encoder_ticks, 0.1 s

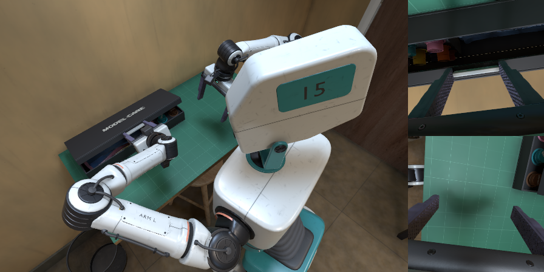R joints 118 53 -84 121 -69 96 -9, 378 -184 952, 19 9 -98, 97 -18 18, 128. L joints 120 27 -121 123 -146 66 110, 569 58 908, 88 -16 -45, 18 98 0, 80. Torso joints 199. Base. Camera -23 369 1646, 38 -48 -79, -79 -61 -2
3393,2653,1088,3428,1260,3141,1948,128,3419,2351,667,3451,392,2795,3297,80,199,0,0,2048

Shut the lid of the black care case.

3392,2653,1088,3428,1259,3141,1947,128,3380,2346,655,3464,328,2824,3330,76,199,0,0,2048
